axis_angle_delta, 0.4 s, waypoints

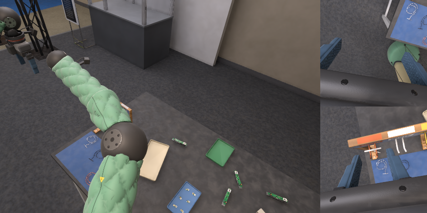R 745 450 369, 47 -3 -88, -6 -100 0, 46. L 606 675 462, 0 0 -100, 0 -100 0, 110. Camera 328 -248 962, 62 40 -68, 59 -80 7

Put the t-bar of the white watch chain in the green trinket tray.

right position: 1.2 0.0 -2.4; rotation: -0.79 0.61 -0.07 0.1; gripper: 4.3
left position: 0.0 0.0 0.0; rotation: 0.64 -0.77 0.04 0.1
